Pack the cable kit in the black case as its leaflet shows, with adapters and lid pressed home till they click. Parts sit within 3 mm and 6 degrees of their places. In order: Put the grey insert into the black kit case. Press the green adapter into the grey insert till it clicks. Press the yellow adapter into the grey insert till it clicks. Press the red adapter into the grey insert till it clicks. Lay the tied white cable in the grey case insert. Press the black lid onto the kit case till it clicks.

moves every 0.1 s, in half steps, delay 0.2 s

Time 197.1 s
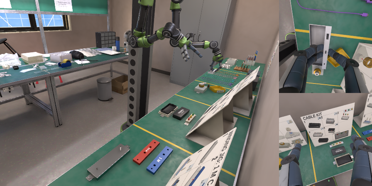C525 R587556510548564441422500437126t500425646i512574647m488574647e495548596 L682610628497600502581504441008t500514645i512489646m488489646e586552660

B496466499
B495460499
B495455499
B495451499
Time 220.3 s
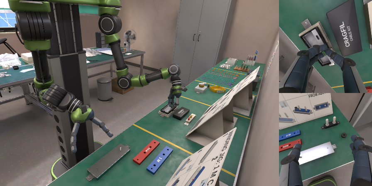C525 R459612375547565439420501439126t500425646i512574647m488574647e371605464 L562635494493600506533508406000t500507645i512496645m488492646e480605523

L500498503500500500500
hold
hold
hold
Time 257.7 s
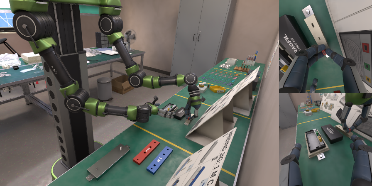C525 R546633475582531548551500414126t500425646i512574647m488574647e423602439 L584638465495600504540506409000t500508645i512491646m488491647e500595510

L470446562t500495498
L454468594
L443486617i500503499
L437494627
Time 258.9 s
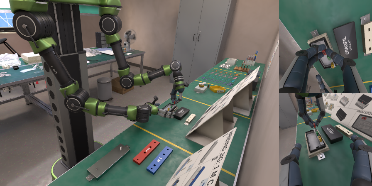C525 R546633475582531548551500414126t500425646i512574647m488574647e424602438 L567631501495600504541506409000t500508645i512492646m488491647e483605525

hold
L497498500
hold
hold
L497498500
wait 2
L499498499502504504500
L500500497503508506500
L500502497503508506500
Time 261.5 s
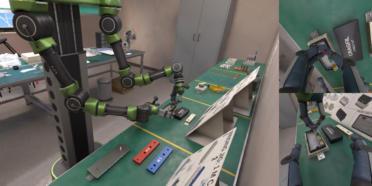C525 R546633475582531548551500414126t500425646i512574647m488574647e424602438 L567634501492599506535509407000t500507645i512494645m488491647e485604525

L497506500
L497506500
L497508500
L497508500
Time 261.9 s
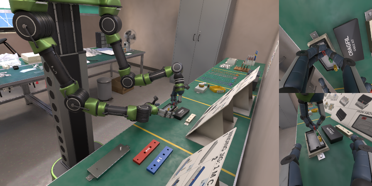C525 R546633475582531548551500414126t500425646i512574647m488574647e424602438 L567634501492599507532509406000t500507645i512494645m488491647e485604524

L497510500
L497508500
L497510500
L497510500
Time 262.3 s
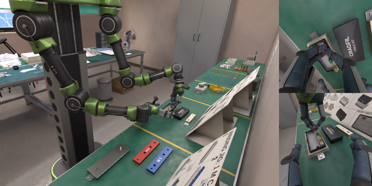C525 R546633475582531548551500414126t500425646i512574647m488574647e424602438 L567635501492599507532509406000t500507645i512494645m488491647e484604524

L497512500
L497512500
L496514502
L497514503
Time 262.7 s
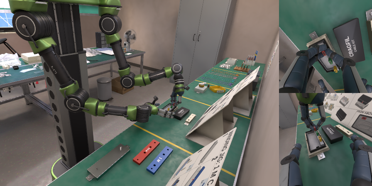C525 R546633475582531548551500414126t500425646i512574647m488574647e424602438 L567635501492599507532509406000t500507645i512494645m488491647e484604524

L497514503
L499510501
L497510500
hold
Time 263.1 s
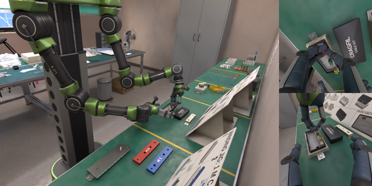C525 R546633475582531548551500414126t500425646i512574647m488574647e424602438 L567636501492599507532509406000t500507645i512495645m488491647e484604525

hold
L497504500
L496498502t500491496i500503498m500511495
Lt500497499i500501500m500504499
Lt500501500i500499500m500499500
L497498500t500502500i500498500m500498500
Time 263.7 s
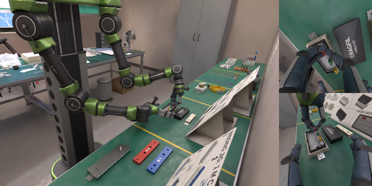C525 R546633475582531548551500414126t500425646i512574647m488574647e424602438 L567636501492599507532509406000t500507645i512494645m488491647e484604525

Lt500503500i500497500m500497500
L497498500t500504500i500496500m500496500
Lt500507500i500493500m500495499
Li500493501m500497500
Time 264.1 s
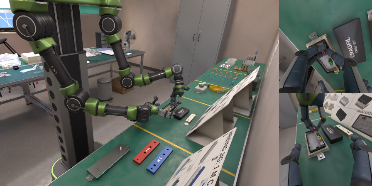C525 R546633475582531548551500414126t500425646i512574647m488574647e424602438 L567636501492599507532509406004t500511645i512491645m488488647e484604525

Li500496501
Li500498501
Lt500500501
hold
hold
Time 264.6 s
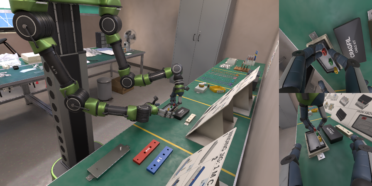C525 R546633475582531548551500414126t500425646i512574647m488574647e424602438 L567636501492599507532509406014t500516646i512485646m488485647e484604525

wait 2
R492490476499506501500 L497476500
R485482451497512506500 L501454501t500504500i500496500m500497500
R477472419496518507500 L520434505499500499500t500512500i500488500m500488500
R472464398495524512500 L541428508t500514500i500486500m500487500
R466458384495528512500 L570432516497502497500
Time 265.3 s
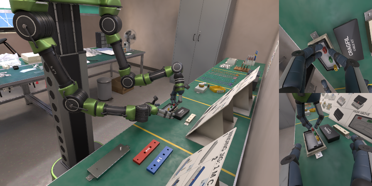C525 R544631469583534544546500411126t500425646i512574647m488574647e420603438 L568631502493599507532509406022t500520646i512482646m488481647e486604524

R462456380495532512500 L593442521497502494500
R456456380495532512500 L607452526497502494500i500498500
R450456380495534512500 L611454527496500493500
R446458382496534513500 L610456526496502493500
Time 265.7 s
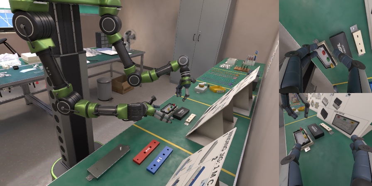C525 R539625449587541529531500405126t500425646i512574647m488574647e411606436 L582621505494600505532507405042t500530646i512471647m488472647e500598525

R441460382496536513500 L603458525
R435462385498536511500 L586464520497502494500
R431464386498538511500 L566472515
R425466389498538511500 L540482510498500496500
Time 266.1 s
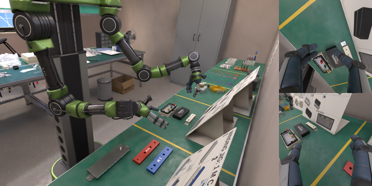C525 R530618430587547511513499401126t500425646i512574647m488574647e403607435 L599615508497600503531504405042t500530646i512471647m488471647e514588526

R421468394500540511500
R416472397500540511500
R410476400500542511500
R405482406500542511500
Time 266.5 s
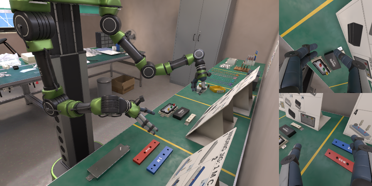C525 R518613412584553492491499400126t500425646i512574647m488574647e395609437 L604613510498600503531503405042t500530646i512471647m488471647e518585527

R401484410500544508500
R396488415500544508500
R391490418502546507500
R387492425503546508500
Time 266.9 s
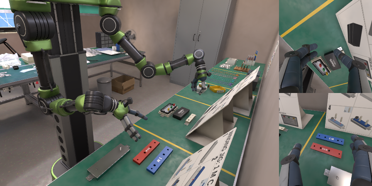C525 R502611396577558473468499405126t500425646i512574647m488574647e387609441 L605613510498600503531503405042t500530646i512471647m488471647e518585527

R384496431504548507500
R382498436504548507500
R380500443504548504500
R382500453504548504500
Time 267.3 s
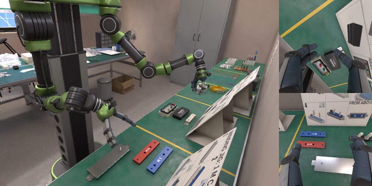C525 R484610384566561456445499417126t500425646i512574647m488574647e379608449 L604613510498600503531503405042t500530646i512471647m488471647e518585527

R388502462503546503500
R405502469503538503500
R426502477503530503500
R453502486501518501500
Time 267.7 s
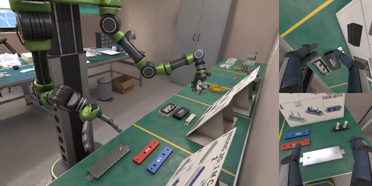C525 R465610377552564443426500433126t500425646i512574647m488574647e373606459 L604613510498600503531503405042t500530646i512471647m488471647e518585527

R476500494
hold
R496500499500502500500
R497500500
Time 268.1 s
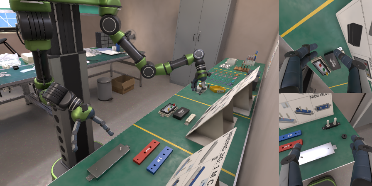C525 R460610375547564440421500439126t500425646i512574647m488574647e371605463 L605613510498600503531503405042t500530646i512471647m488471647e518585527

hold
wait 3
B501505502
B503513505
B506523509
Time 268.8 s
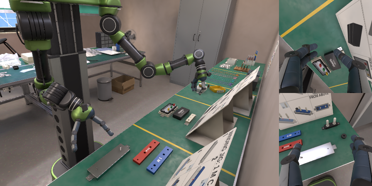C525 R460610375546565439421500439126t500425646i512574647m488574647e372605463 L605613510498600503531503405042t500530646i512471647m488471647e518585527

B508532513
B510541517
B511549520
B513555522
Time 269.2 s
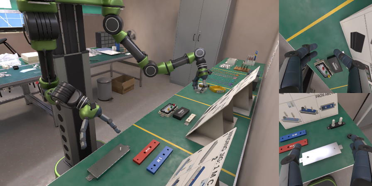C525 R472611383548565441423500437126t500425646i512574647m488574647e383605470 L612613522499600503534503406042t500530646i512471647m488471647e528585540

B514559524
L499498501 B515562525
B515565526
B515566527
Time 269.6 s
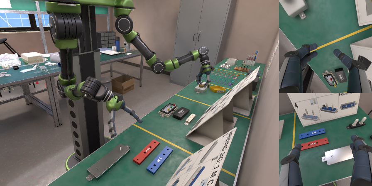C525 R498611404552565444427500432126t500425646i512574647m488574647e405605485 L629613552498600503540503409042t500530646i512471647m488471647e544585564

B515565527
B514563526
B513559524
L496496498 B512554522
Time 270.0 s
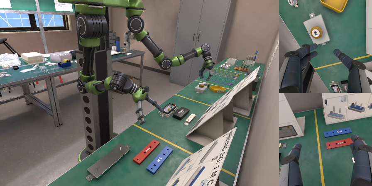C525 R527610430556565448432500426126t500425646i512574647m488574647e427605503 L646613588498600502547503412042t500530646i512471647m488471647e560585593

B512548519
B510541516
B508532513
B505522510
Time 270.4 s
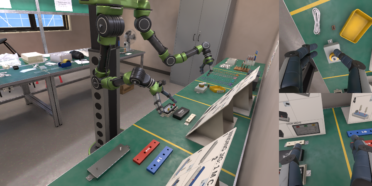C525 R548610452559565452437500422126t500425646i512574647m488574647e443605518 L657613618498600502553503415042t500530646i512471647m488471647e570585616

B503513506
hold
hold
hold
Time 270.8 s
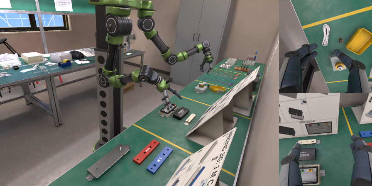C525 R556610462560565453439500421126t500425646i512574647m488574647e448605523 L661613629498600502555503416042t500530646i512471647m488471647e573585623

hold
hold
hold
hold
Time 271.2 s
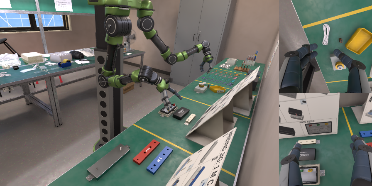C525 R556611461561565454439500421126t500425646i512574647m488574647e448605523 L661613628498600502555503416042t500530646i512471647m488471647e573585623

hold
hold
L491522496
L488550496
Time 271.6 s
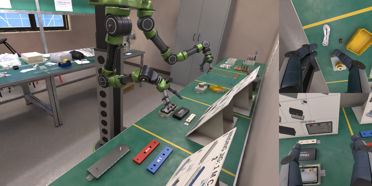C525 R556610461561565453439500421126t500425646i512574647m488574647e448605523 L661613629498600502555503416042t500530646i512471647m488471647e573585623

L482578494502500499500
L484592493
L488586496
L493570497
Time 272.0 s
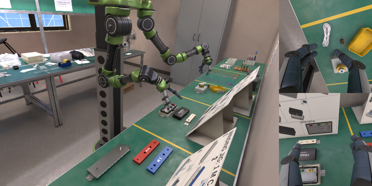C525 R556610461561565453439500421126t500425646i512574647m488574647e448605523 L659621628498600502555503416042t500530646i512471647m488471647e569588622

L494546499
L497526499
hold
hold
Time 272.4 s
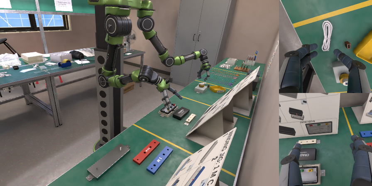C525 R556610461561565454439500421126t500425646i512574647m488574647e448605523 L658633628498600503555503416042t500530646i512471647m488471647e567590621

hold
hold
L497512499500498500500
L497528499
L497540499
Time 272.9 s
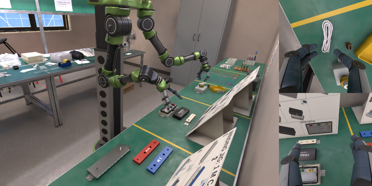C525 R556610461561565453439500421126t500425646i512574647m488574647e448605523 L658634628498600503555503416042t500530646i512471647m488471647e566590621

L497540499
L498536501
L497530499
L497520499
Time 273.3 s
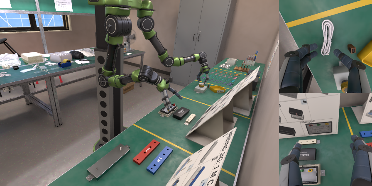C525 R556610461561565454439500421126t500425646i512574647m488574647e448605523 L658640628498600503556503417042t500530646i512471647m488471647e566591621

L497512499
hold
hold
hold
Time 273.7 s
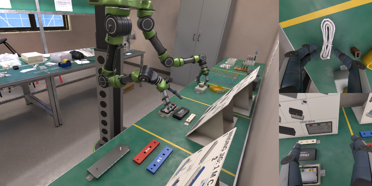C525 R556610461561565453439500421126t500425646i512574647m488574647e448605523 L658644628498600503555503417042t500530646i512471647m488471647e566591621

Lt500494500i500505500m500506500
hold
Lt500494500i500505500m500506500
Lt500494500i500505500m500506500
Lt500494500i500505500m500506500
